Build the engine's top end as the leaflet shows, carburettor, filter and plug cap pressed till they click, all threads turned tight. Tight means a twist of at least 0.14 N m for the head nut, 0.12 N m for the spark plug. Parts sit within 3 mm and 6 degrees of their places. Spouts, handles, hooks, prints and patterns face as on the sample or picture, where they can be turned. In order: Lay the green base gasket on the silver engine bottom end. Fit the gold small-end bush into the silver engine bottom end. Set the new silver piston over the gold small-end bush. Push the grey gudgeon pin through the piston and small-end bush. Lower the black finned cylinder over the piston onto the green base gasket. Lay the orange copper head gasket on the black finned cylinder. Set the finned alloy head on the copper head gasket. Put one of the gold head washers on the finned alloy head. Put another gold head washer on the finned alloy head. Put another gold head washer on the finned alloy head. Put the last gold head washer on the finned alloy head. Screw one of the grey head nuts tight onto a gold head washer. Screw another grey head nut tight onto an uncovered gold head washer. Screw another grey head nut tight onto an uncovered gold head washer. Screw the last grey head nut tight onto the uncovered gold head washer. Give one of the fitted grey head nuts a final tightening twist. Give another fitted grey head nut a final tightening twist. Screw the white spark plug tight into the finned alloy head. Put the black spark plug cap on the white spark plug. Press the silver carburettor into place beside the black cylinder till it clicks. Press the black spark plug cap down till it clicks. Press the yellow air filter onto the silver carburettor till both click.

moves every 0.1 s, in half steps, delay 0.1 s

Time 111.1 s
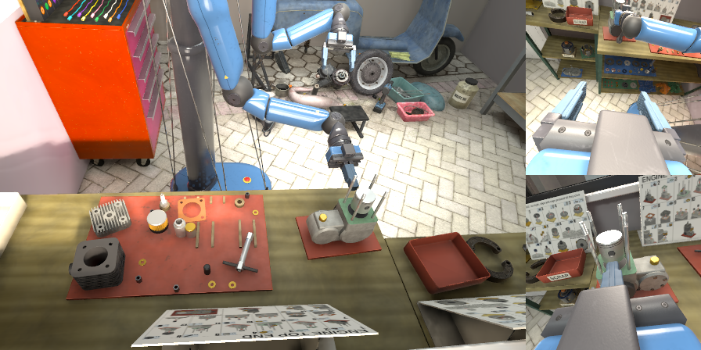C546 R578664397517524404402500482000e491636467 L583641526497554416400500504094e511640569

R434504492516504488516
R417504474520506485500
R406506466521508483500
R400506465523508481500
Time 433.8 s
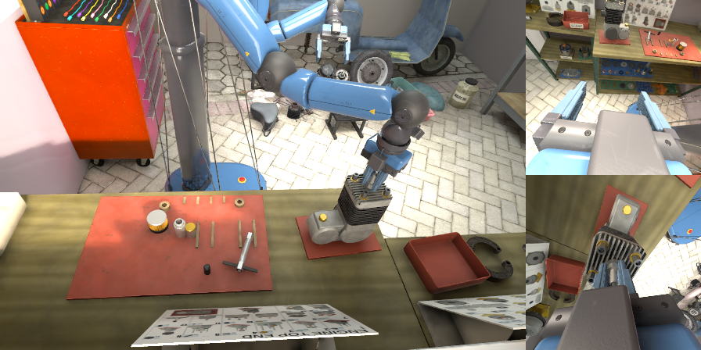C546 R581646383499600500441499581020e517597429 L576634525497554416400500504094e504633569

R498496500500604500500
R498496500500606500500
R498496500500598500510
R498496500500560500500
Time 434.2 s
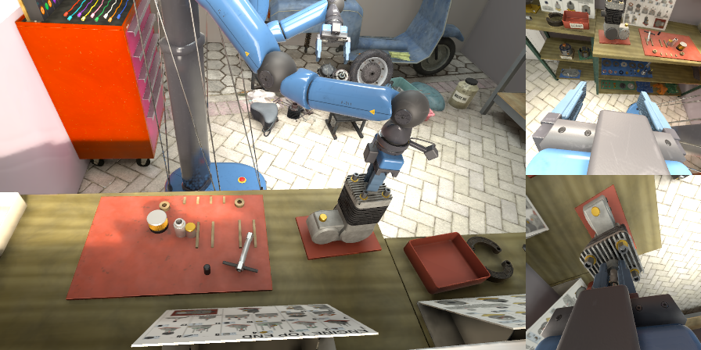C546 R581646383500600501518499598020e517597429 L575634525497554416400500504094e504633569

R498496500500520500500
hold
R498496500500500500500
hold
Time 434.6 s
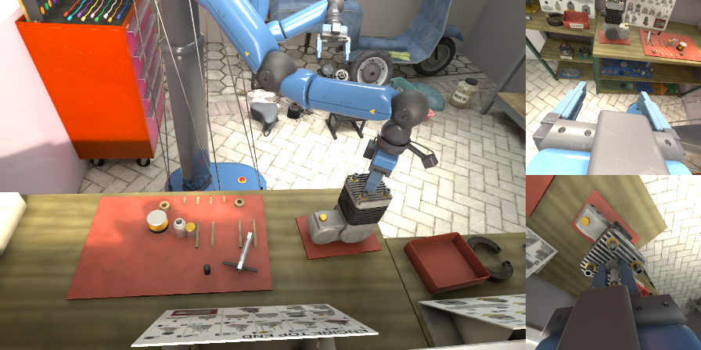C546 R581645383500600500544500590030e517597429 L575634525497554416400500504094e504633569

R500502502500492500500
R502500502500454500500
R500500500500416500500
R500500500500400500500
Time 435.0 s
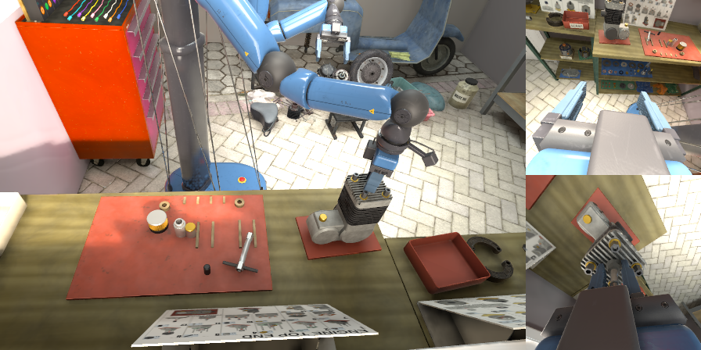C546 R581645383500600500529500596030e517597429 L575634525497554416400500504094e504633569

R500500500500396500500
R500498500500396500500
R498500500500396500500
R498500502500394500500
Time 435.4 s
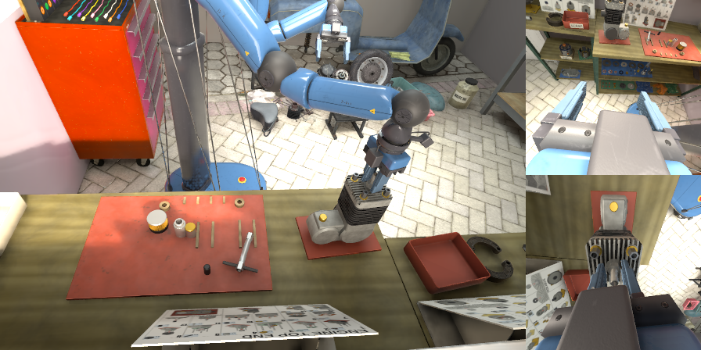C546 R581645383500600500453500588030e517597429 L575634525497554416400500504094e504633569

R500500500500396500500
R500498500500396500500
R500498500500396500500
R500500500500396500500
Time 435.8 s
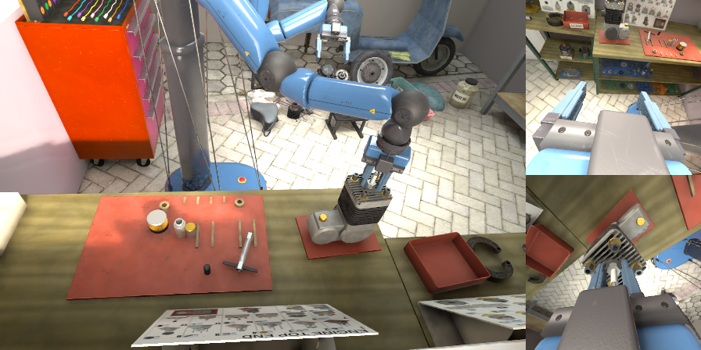C546 R581645383500600500404500527030e517597429 L575634525497554416400500504094e504633569

R500500500500394500500
R500500500500396500500
R500500502500396500500
R498498502500396500500
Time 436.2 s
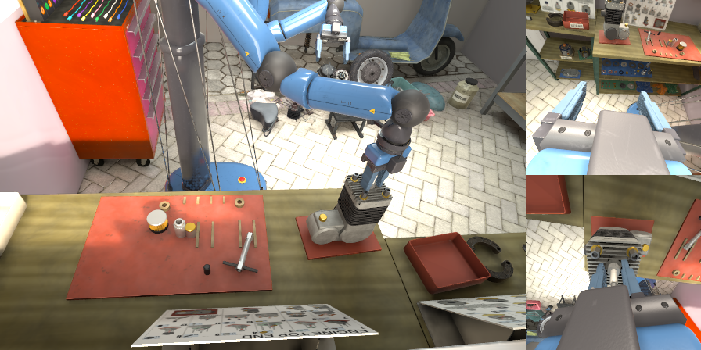C546 R581645383500600500414500450030e517597429 L575634525497554416400500504094e504633569

R498498500500396500500
R500500500500396500500
R500500500500396500500
R500498500500394500500
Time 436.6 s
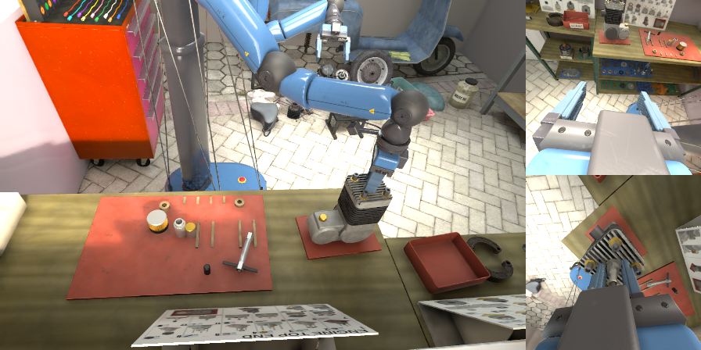C546 R581645383500600500476500403030e517597429 L575634525497554416400500504094e504633569

R500498500498396500500
R500500500498396500500
R500500500500396500500
R500498500500396500500
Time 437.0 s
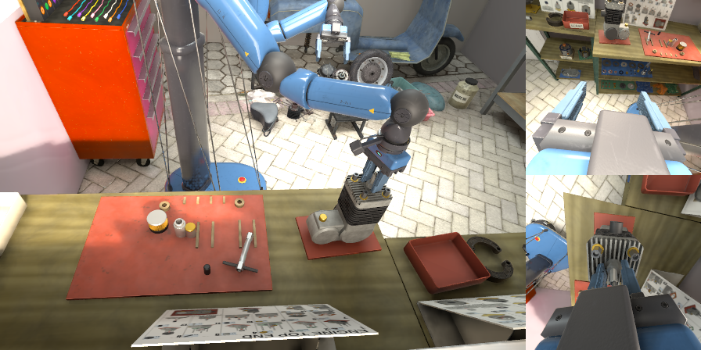C546 R581645383500600500554500416030e517597429 L575634525497554416400500504094e504633569

R500498500500396500500
R500500502500394500500
R500500500500402500500
R498500500500440500500
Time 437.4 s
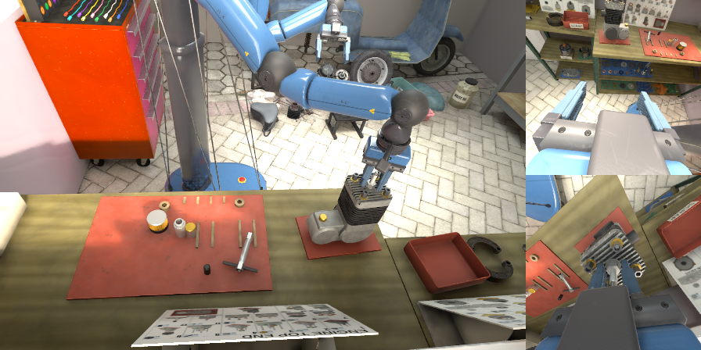C546 R581645383500600500598500481030e517597429 L575634525497554416400500504094e504633569

hold
R500500500500498500500
R500500500500500500470
hold
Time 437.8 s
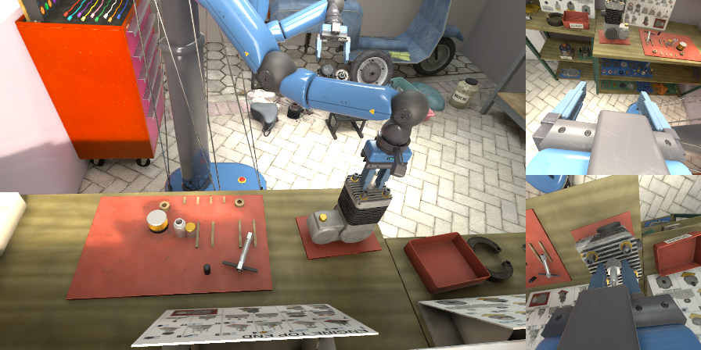C546 R581645383500600500600500507030e517597429 L575634525497554416400500504094e504633569

hold
hold
hold
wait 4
R498502500500508500500
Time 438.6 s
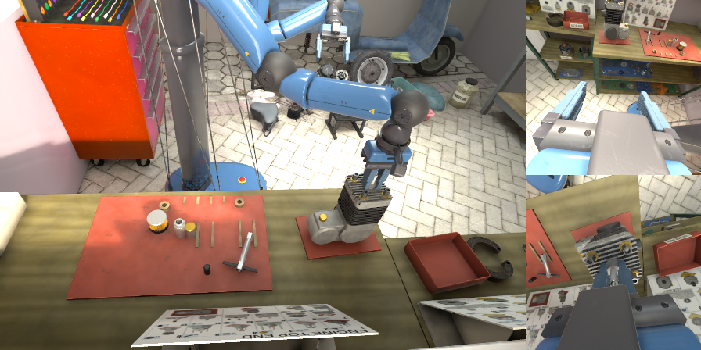C546 R581645383500600500600500507020e517597429 L575634525497554416400500504094e504633569

R498504500500544500500
R498504500500584500500
R500504500500602500500
R500502500500606500500
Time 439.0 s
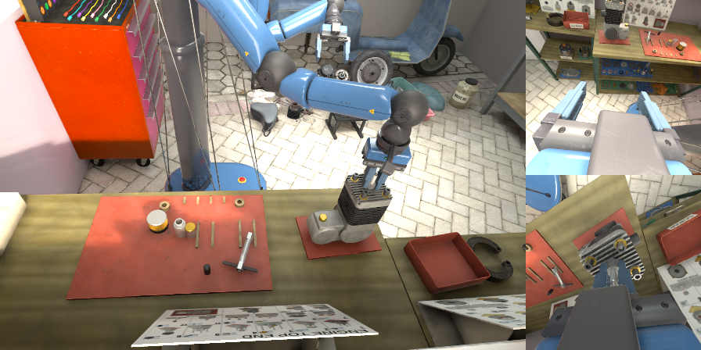C546 R581646383500600500597500474020e517597429 L575634525497554416400500504094e504633569

R500502500500606500500
R500502500500604500500
R500502500500604500500
R500502500500604500500
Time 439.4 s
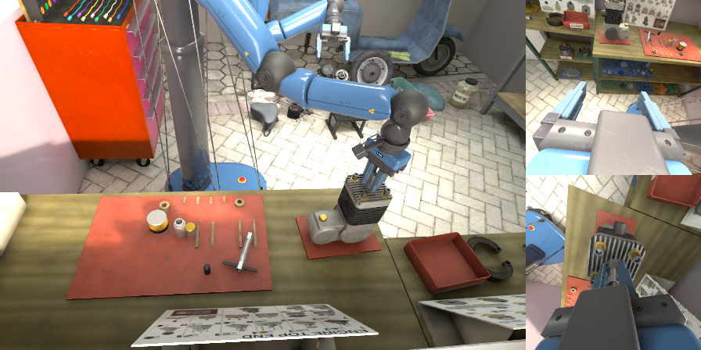C546 R581646383500600500548500412020e517597429 L575634525497554416400500504094e504633569

R500502500500604500500
R500502500500604500500
R500502500500604500500
R500502500500606500500
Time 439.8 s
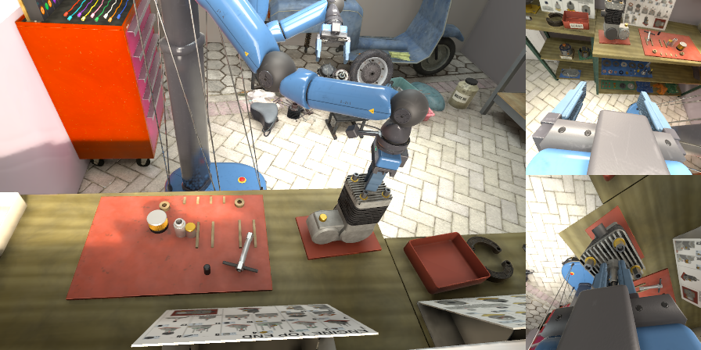C546 R581646383500600500470500404020e517597429 L575634525497554416400500504094e504633569

R500502498500606500500
R500502498500604500500
R498502498500604498500
R498502498500604500500
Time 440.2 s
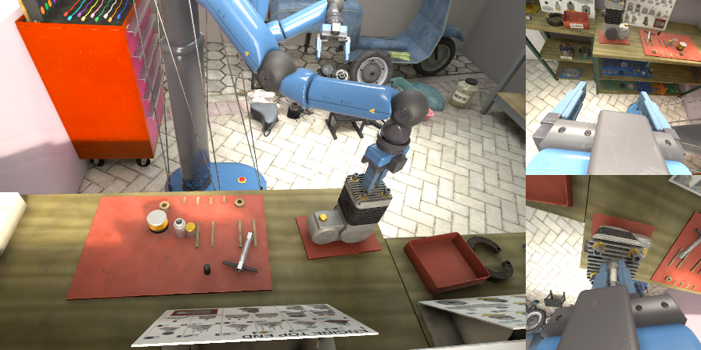C546 R581646383500600500410500455020e517597429 L575634525497554416400500504094e504633569

R498502498500604500500
R498502500500606500500
R498502500500606500500
R498502500500604500500
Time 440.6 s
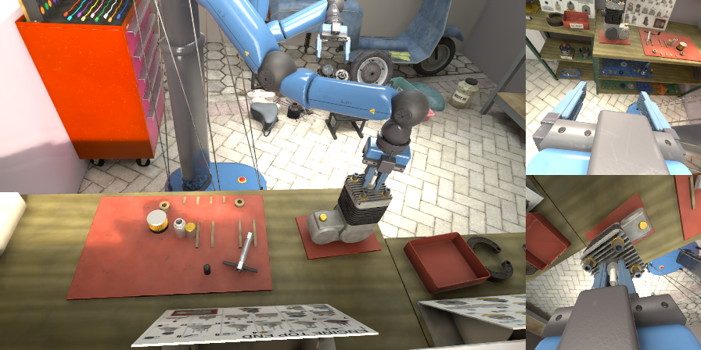C546 R581646383500600500406500534020e517597429 L575634525497554416400500504094e504633569

R498502500500604500500
R498502500500604500500
R498502500500604500500
R498502500500604500500
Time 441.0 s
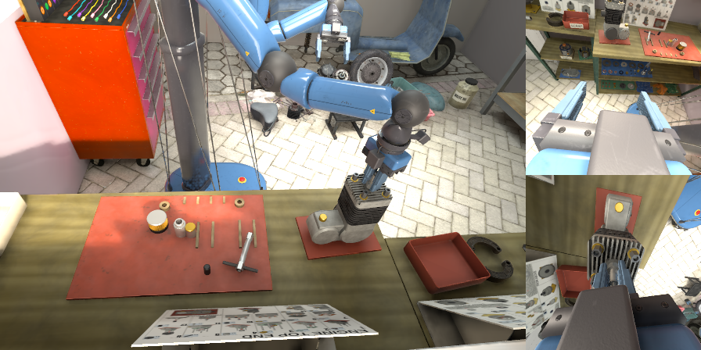C546 R581646383500600500459500591020e517597429 L575634525497554416400500504094e504633569

R498502500500606500500
R498502500500598500510
R498502500500560500500
R498502500500520500500
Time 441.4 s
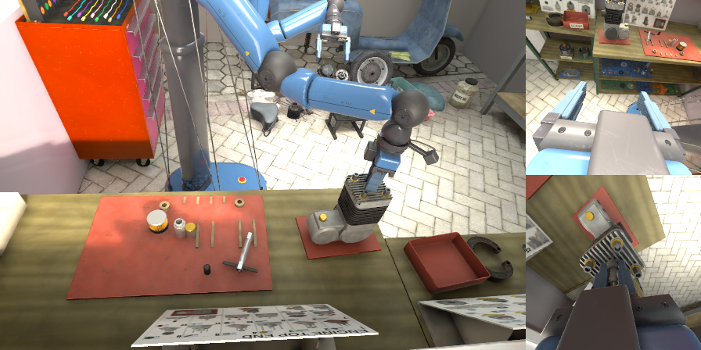C546 R581646383500600500535500594020e517597429 L575634525497554416400500504094e504633569

hold
R498500500
hold
R500498500500492500500
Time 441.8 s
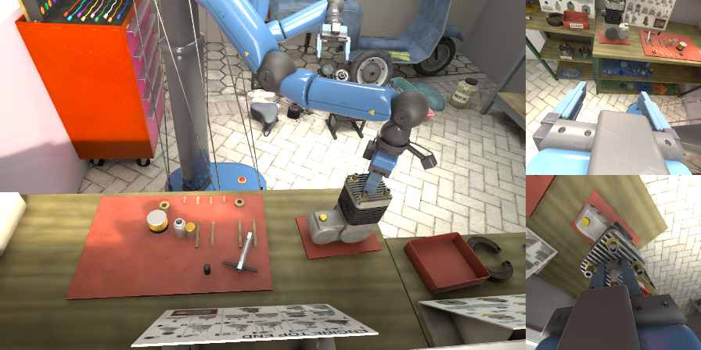C546 R581646383500600500544500590030e517597429 L575634525497554416400500504094e504633569

R500498500500456500500
R500498500500416500500
R500500500500398500500
R500500500500396500500
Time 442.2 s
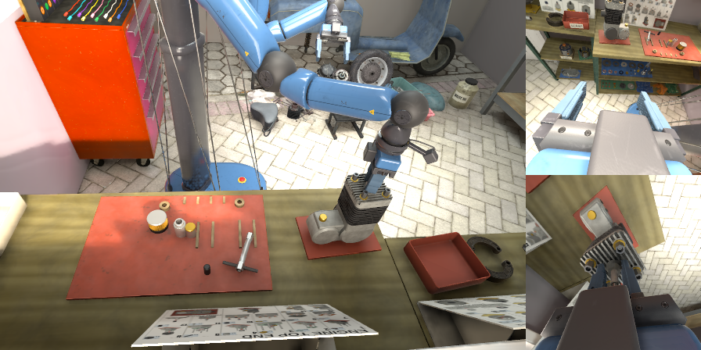C546 R581646383500600500512500599030e517597429 L575634525497554416400500504094e504633569

R500500502500396500500
R500498502500396500500
R500498500500396500500
R500500500500394500500
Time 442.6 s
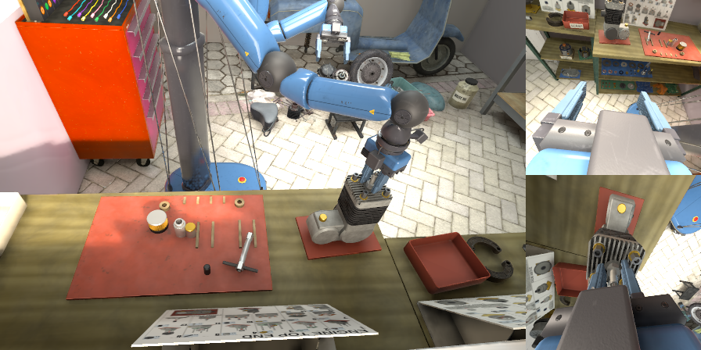C546 R581646383499600500436500577030e517597429 L575634525497554416400500504094e504633569

R500500500500394500500
R500500500500396500500
R498500500500396500500
R498500500500396500500
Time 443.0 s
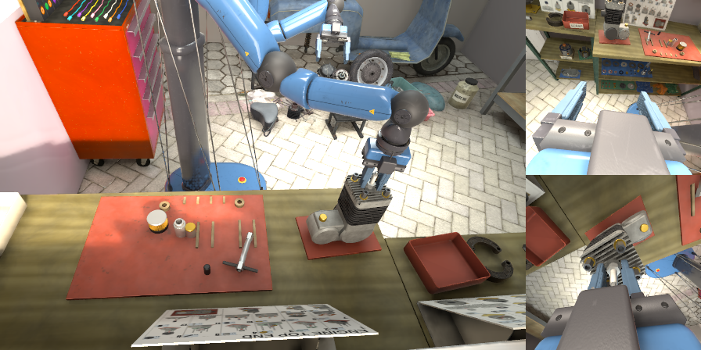C546 R581646383500600500400500507030e517597429 L575634525497554416400500504094e504633569

R500498500500396500500
R500498500500396500500
R500498500500396500500
R500500500500396500500
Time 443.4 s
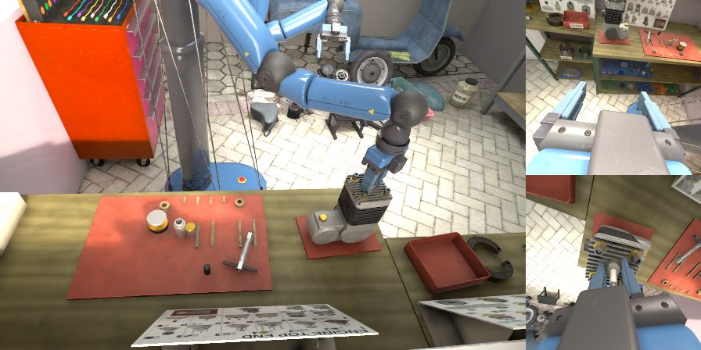C546 R581646383500600500426500433030e517597429 L575634525497554416400500504094e504633569

R500500500500396500500
R500500500500396500500
R500498500500396500500
R500498500500396500500
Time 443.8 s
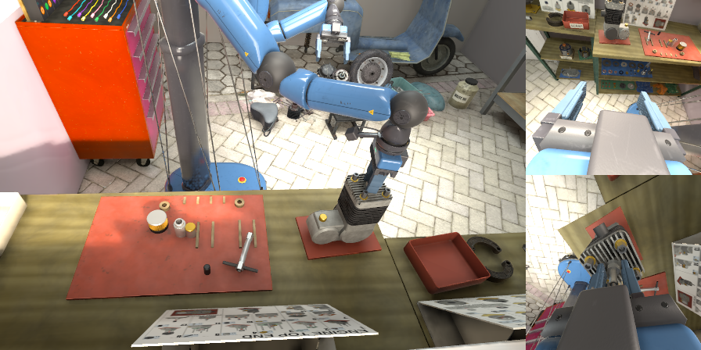C546 R581646383500600500497500400030e517597429 L575634525497554416400500504094e504633569

R500500502498396500500
R498500502498396500500
R498500500500394500500
R500498500500396500500
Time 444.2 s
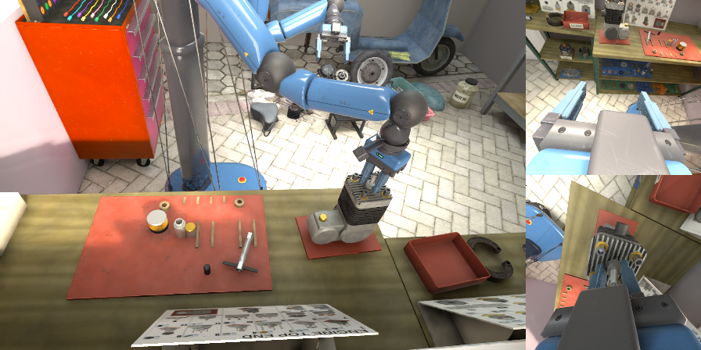C546 R581646383500600500570500428030e516598429 L575634525497554416400500504094e504633569

R500498500500396500500
R500500500500402500500
R500500500500440500500
hold
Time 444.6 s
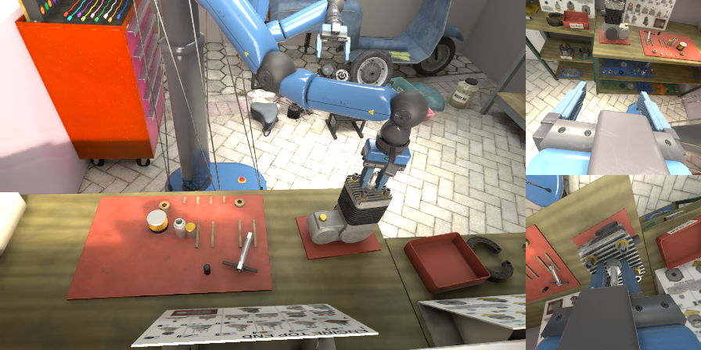C546 R581646383500600501600500499030e517597429 L575634525497554416400500504094e504633569

hold
R500500500500500500470
hold
hold
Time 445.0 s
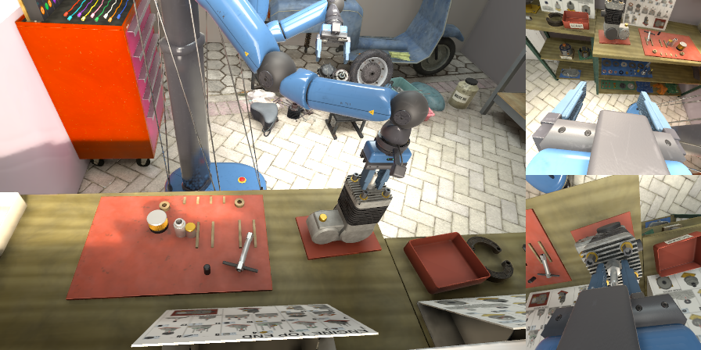C546 R581646383500600501600500508029e517597429 L575634525497554416400500504094e504633569

hold
hold
hold
R498498500500546500500
R498498500500590500500
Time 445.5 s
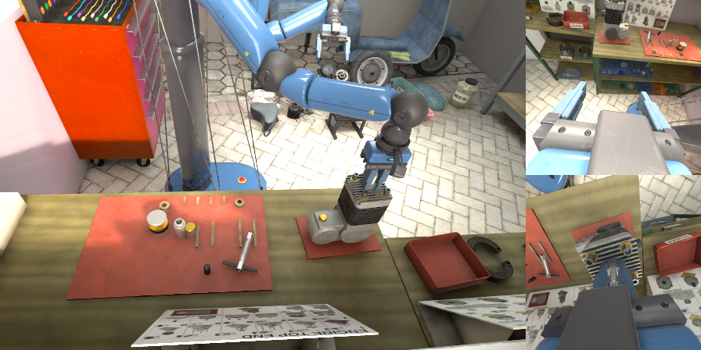C546 R581646383500600501600500502020e517597429 L575634525497554416400500504094e504633569

R498498500500602500500
R500498500500604500500
R500498500500604500500
R500498500500604500500
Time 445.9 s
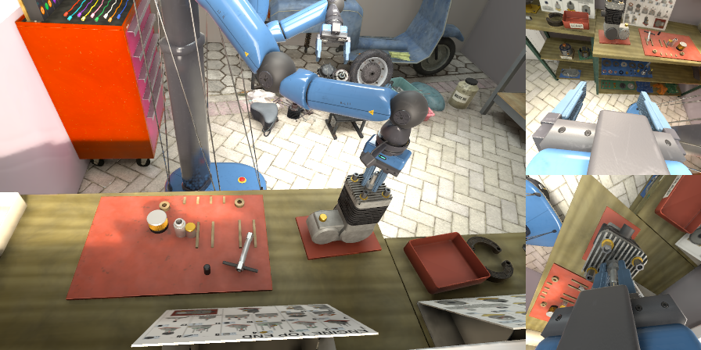C546 R581646383500600500572500430020e517597429 L575634525497554416400500504094e504633569

R500498500500604500500
R500498500500604500500
R500498500500606500500
R500498500500604500500
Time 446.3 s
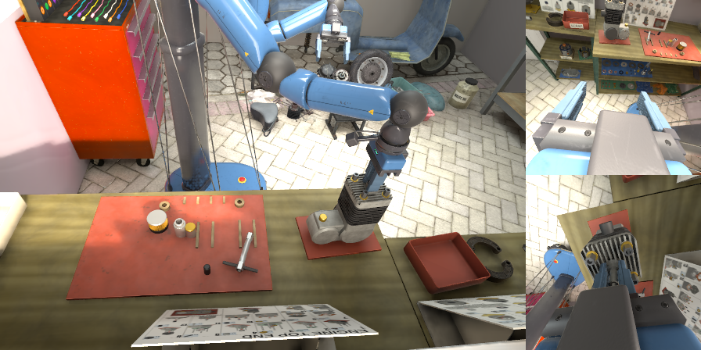C546 R581646383500600500500500400020e517597429 L575634525497554416400500504094e504633569

R500498500500604500500
R498498500500604500500
R498498500500604500500
R498498500500606500500
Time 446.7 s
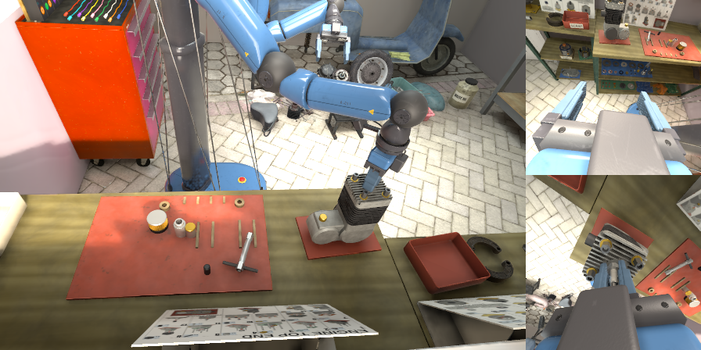C546 R581646383500600500428500431020e517597429 L575634525497554416400500504094e504633569

R500498500500606500500
R498498500500604500500
R498498500500604500500
R498498500500604500500
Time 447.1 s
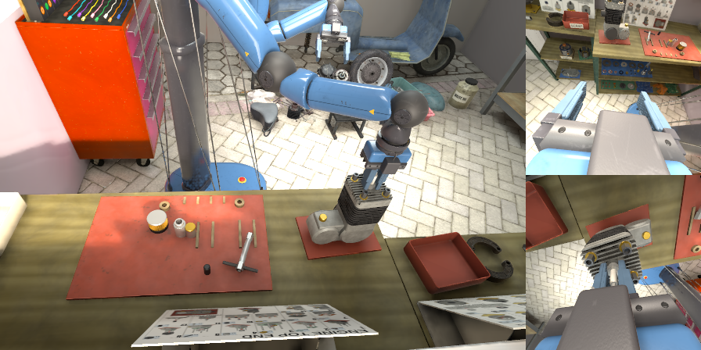C546 R581646383500600500400500504020e517597429 L575634525497554416400500504094e504633569

R498498500500604500500
R498498500500604500500
R498498500500604500500
R498498500500606500500
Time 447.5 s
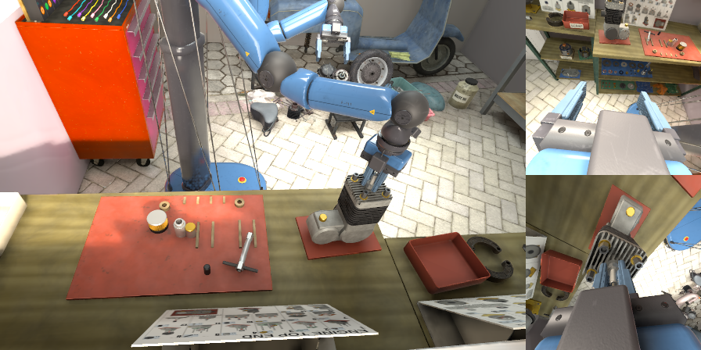C546 R581646383499600500434500575020e517597429 L575634525497554416400500504094e504633569

R498498500500606500500
R498498500500604500500
R498496500500604500500
R498496500500596500510
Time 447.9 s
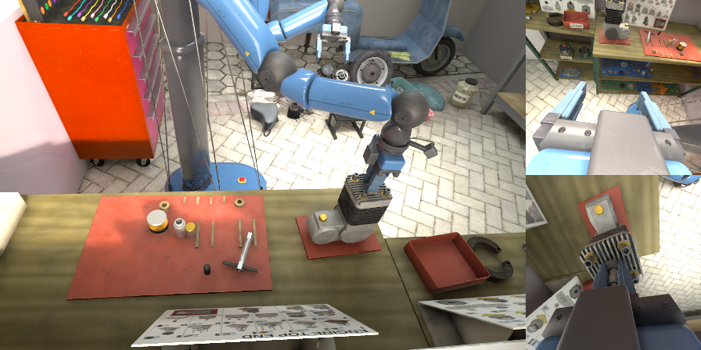C546 R581646383500600500508500600020e517597429 L575634525497554416400500504094e504633569

R498496500500560500500
hold
hold
hold
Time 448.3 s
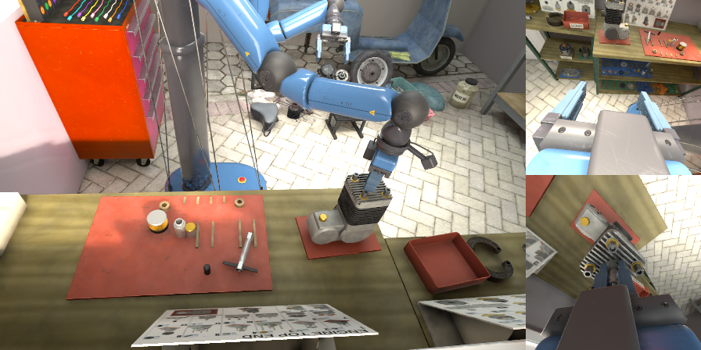C546 R581646383500600501544500590027e517597429 L575634525497554416400500504094e504633569

R498500502500500500500
R500502502500494500500
R500502500500456500500
R500500500500414500500
